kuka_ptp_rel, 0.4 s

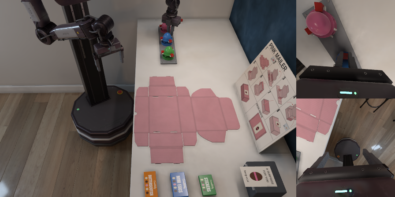R joints 3 -2 -36 110 -1 -113 37, 375 1 985, 0 0 -100, 0 -100 0, 110. L joints -6 104 -72 109 -11 -4 36, 143 511 860, 0 -1 -100, 86 50 0, 15. Torso joints 869. Base. Camera 1199 -262 1698, -57 33 -75, 50 87 -1

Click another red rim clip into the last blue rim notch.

R: PTP_REL {A1 -0.02, A2 -0.01, A3 0.10, A4 -0.01, A5 -0.01, A6 0.02, A7 -0.09}
L: PTP_REL {A1 -0.01, A2 0.04, A3 -0.09, A4 0.03, A5 0.20, A6 0.16, A7 -0.03}
L: GRIP(25.8)
SET_base({forward -0.2, left 0.4, turn_left 0.10})
